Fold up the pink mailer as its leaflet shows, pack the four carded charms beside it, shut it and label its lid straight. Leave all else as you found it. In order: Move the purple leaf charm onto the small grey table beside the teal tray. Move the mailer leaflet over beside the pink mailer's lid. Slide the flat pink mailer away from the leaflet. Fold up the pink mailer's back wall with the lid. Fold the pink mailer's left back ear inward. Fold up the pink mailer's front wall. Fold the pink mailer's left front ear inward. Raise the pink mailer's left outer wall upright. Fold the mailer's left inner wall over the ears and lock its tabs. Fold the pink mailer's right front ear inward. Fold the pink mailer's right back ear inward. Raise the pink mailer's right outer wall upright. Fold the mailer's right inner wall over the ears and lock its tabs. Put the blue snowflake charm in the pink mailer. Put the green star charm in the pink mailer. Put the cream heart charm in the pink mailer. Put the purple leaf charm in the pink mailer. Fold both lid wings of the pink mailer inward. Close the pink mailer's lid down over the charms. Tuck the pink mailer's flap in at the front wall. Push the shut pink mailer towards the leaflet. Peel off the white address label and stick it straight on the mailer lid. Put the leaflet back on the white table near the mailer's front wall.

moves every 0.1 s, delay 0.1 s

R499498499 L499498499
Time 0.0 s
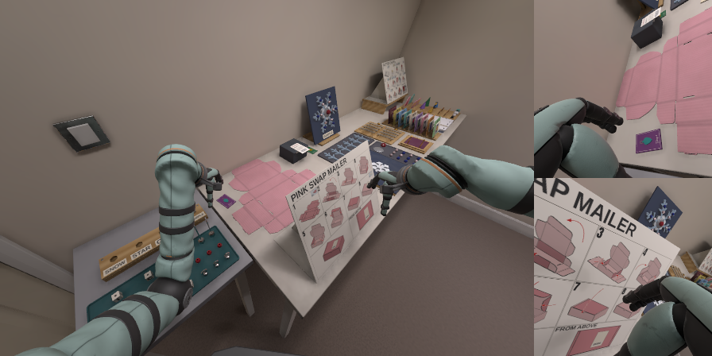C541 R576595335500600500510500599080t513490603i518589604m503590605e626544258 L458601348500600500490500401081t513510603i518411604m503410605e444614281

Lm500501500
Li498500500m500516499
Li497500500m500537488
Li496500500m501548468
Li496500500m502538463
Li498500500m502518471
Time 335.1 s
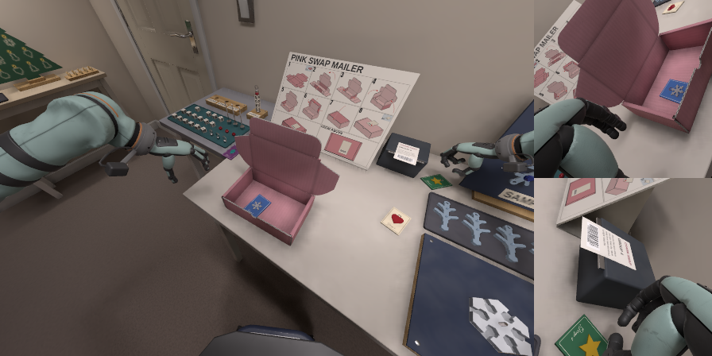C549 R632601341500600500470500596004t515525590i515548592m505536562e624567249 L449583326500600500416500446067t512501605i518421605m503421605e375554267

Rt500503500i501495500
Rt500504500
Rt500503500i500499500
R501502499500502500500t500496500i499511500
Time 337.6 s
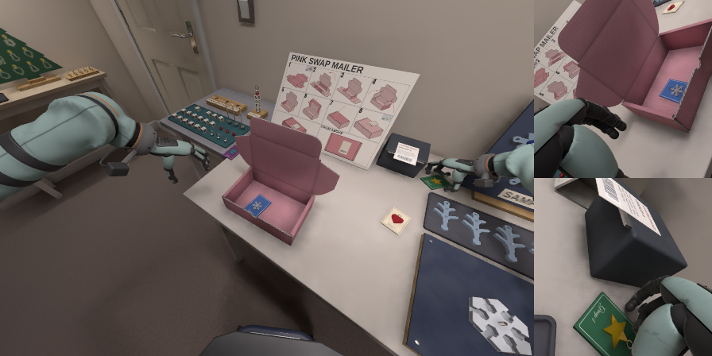C549 R634616342500600500479500598040t513503597i513576598m505536562e622574250 L449583326500600500416500446067t512501605i518421605m503421605e376554268

R499503499i500495494
R499501499t500504497i500495497
Rt500506498i500495499
Rt501505499i501495500
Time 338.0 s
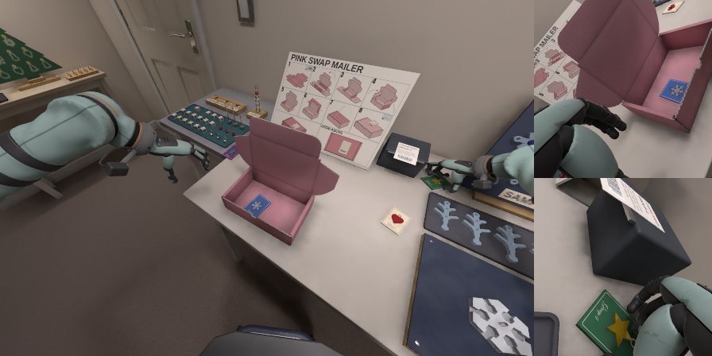C549 R634617342500600500479500598031t513509591i513569592m505536562e622574249 L449583326500600500416500446067t512501605i518421605m503421605e375554267

R500499499t500502500i500500499
Ri500497499m500500499
Rt499502501i500496499m500500498
Rt500502500m500500497
Rt500504499i501494499
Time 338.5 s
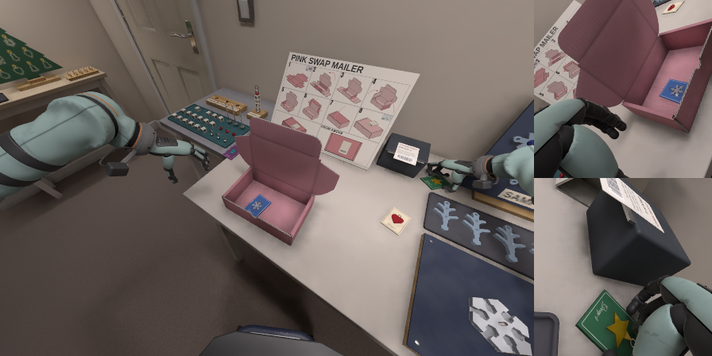C549 R634617342500600500479500598028t513511591i513567591m505537561e622574249 L449583326500600500416500446067t512501605i518421605m503421605e375554267

Rm500500497
R500499498
R499498498m500500498
R499495499
R500492499t500505499i501493499m500500498
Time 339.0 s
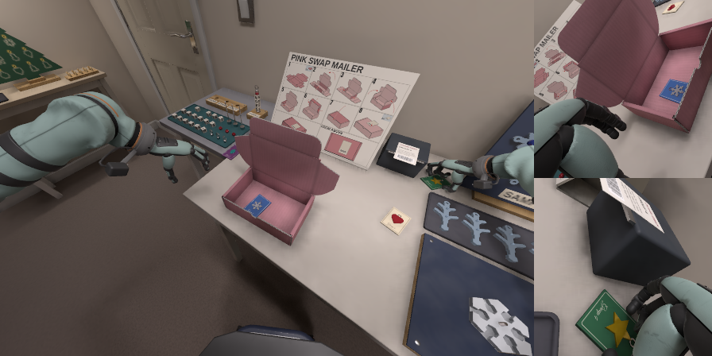C549 R634617342500600500479500598028t513511591i513568591m505537558e622574249 L449583326500600500416500446067t512501605i518421605m503421605e375554267

R500490499
R499490499t500506499i501491498m500500497
R499489499
R500489499
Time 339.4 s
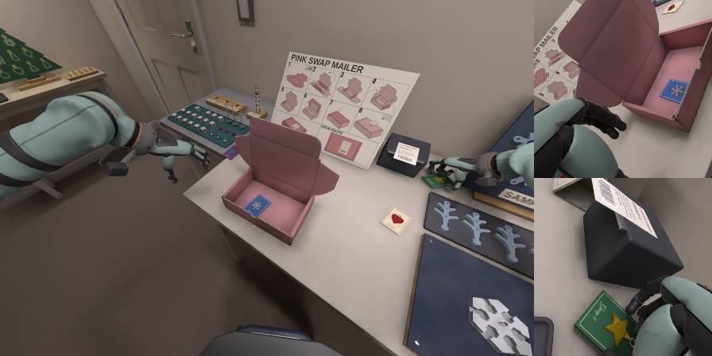C549 R634614342500600500479500598028t513511591i513567592m505537556e623573249 L449583326500600500416500446067t512501605i518421605m503421605e375554267

R500489499m500501498
R499488499
R499487499
R500485498
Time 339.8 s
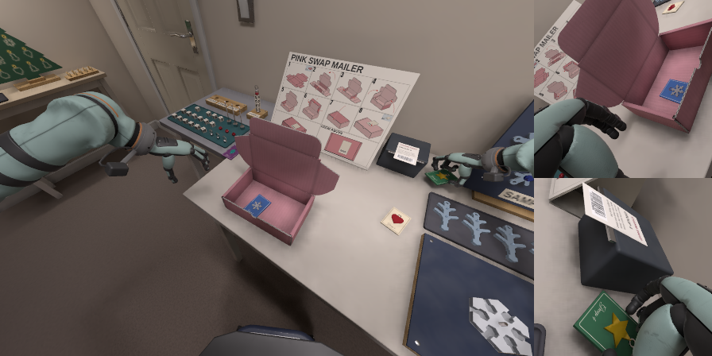C549 R634610342500600500479500598028t513511591i513567592m505537553e623571249 L449583326500600500416500446067t512501605i518421605m503421605e375554267

R500483498
R499481499
R499481499
R499487499
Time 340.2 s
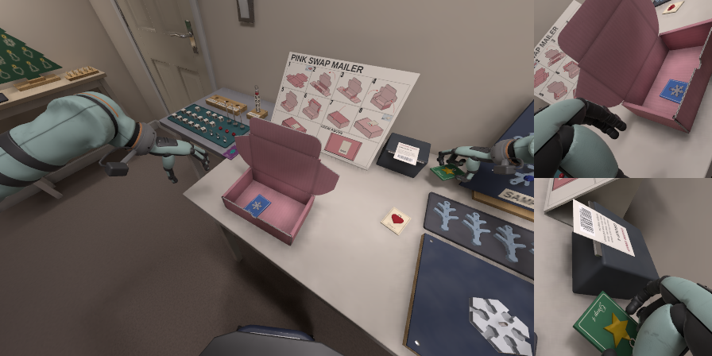C549 R634603342500600500479500598029t513511591i513567592m505538553e624568249 L449583326500600500416500446067t512501605i518421605m503421605e375554267

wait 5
R499498499
hold
hold
R497478496500499500500
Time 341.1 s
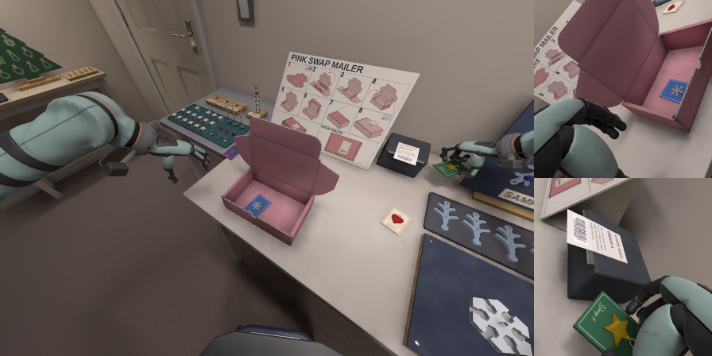C549 R634601342500600500479500598029t513511591i513567592m505538553e624566249 L449583326500600500416500446067t512501605i518421605m503421605e375554267

R493460490500498500500
R484467477500495499500
R475484465500492500500
R471494459500490501500
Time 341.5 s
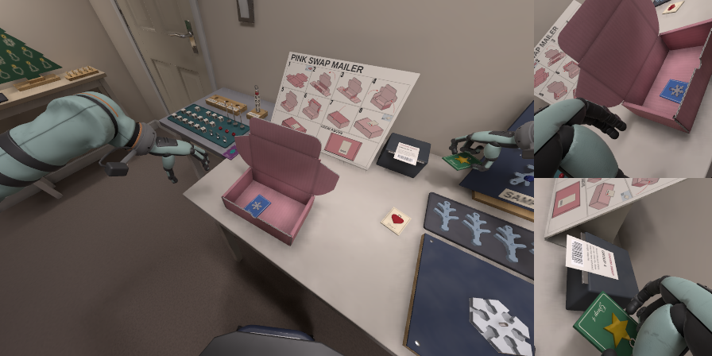C549 R631590337500600500476500597029t513511591i513567592m505538553e628561244 L449583326500600500416500446067t512501605i518421605m503421605e375554267

R470498457500490501500
R470499457499490501500
R469497459499489501500
R467488469499489500500
